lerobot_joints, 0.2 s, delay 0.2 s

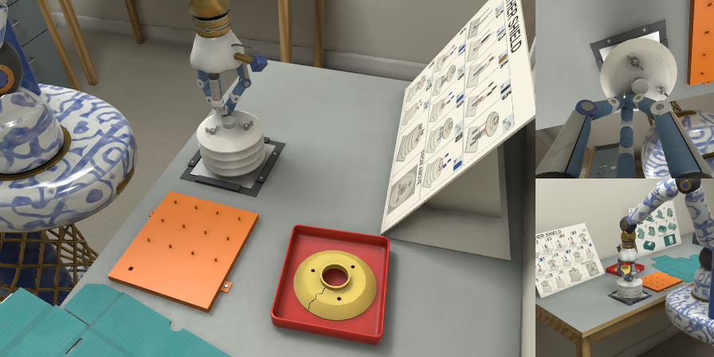R joints -67 17 -44 122 16 46 151, 382 174 104, 1 0 -100, -73 -68 -1, 0, tips 0 -7 145, 6 3 144, -6 8 145. Torso joints 526. Base. Camera 729 -473 614, -28 67 -69, 94 34 -6
{"j1.pos": -67.3, "j2.pos": 16.8, "j3.pos": -43.9, "j4.pos": 122.1, "j5.pos": 16.0, "j6.pos": 46.5, "j7.pos": 150.6, "grip.pos": 0, "thumb_x.pos": 0.0, "thumb_y.pos": -7.0, "thumb_z.pos": 144.8, "index_x.pos": 5.7, "index_y.pos": 2.9, "index_z.pos": 144.4, "middle_x.pos": -5.9, "middle_y.pos": 7.5, "middle_z.pos": 145.1, "t1.pos": 526.0, "forward.pos": 0.0, "left.pos": 0.0, "turn_left.pos": 0.0}

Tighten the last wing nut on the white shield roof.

{"j1.pos": -71.6, "j2.pos": 17.7, "j3.pos": -48.6, "j4.pos": 121.5, "j5.pos": 17.4, "j6.pos": 47.8, "j7.pos": 166.6, "grip.pos": 11, "thumb_x.pos": 0.0, "thumb_y.pos": -18.1, "thumb_z.pos": 146.7, "index_x.pos": 15.9, "index_y.pos": 9.0, "index_z.pos": 146.3, "middle_x.pos": -14.9, "middle_y.pos": 9.6, "middle_z.pos": 146.1, "t1.pos": 526.2, "forward.pos": 0.1, "left.pos": -0.1, "turn_left.pos": 0.0}
